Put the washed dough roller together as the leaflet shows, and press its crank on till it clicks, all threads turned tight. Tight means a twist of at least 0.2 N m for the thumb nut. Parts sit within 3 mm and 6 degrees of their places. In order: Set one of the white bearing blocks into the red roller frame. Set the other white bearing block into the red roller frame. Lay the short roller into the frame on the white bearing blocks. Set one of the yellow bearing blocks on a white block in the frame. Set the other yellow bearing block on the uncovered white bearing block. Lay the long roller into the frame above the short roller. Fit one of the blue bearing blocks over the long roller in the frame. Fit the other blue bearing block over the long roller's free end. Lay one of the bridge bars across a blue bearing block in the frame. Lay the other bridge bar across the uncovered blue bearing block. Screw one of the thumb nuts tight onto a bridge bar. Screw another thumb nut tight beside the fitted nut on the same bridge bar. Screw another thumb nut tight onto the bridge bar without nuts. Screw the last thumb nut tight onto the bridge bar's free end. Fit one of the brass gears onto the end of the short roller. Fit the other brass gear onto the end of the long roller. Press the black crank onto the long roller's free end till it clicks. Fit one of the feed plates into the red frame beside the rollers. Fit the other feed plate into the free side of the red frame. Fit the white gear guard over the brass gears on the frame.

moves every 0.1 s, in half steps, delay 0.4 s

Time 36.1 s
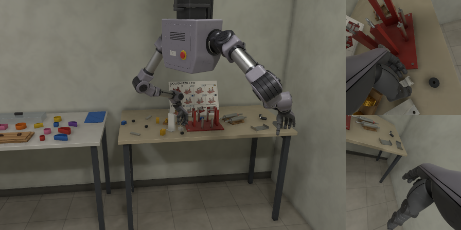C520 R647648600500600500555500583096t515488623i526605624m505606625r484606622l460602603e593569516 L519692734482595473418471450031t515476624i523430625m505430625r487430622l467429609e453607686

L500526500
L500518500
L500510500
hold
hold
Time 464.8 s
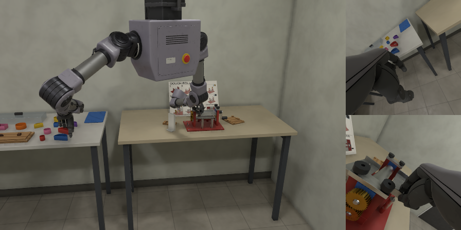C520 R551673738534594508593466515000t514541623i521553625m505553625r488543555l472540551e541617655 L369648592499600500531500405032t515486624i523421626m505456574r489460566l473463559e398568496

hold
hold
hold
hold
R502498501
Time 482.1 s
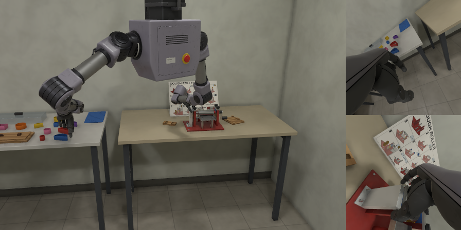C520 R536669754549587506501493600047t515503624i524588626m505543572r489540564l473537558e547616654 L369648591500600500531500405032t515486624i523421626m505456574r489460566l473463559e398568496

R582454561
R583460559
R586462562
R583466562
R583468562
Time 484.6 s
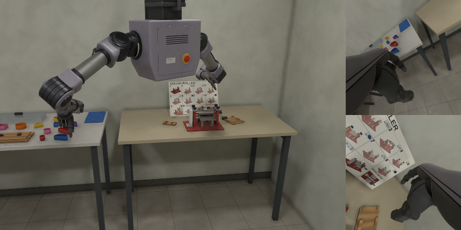C520 R585637791549587506501493600047t515504624i524588626m505543574r489540566l473537559e571590683 L369648591500600500531500405032t515486624i523421626m505456574r489460566l473463559e398568496

done
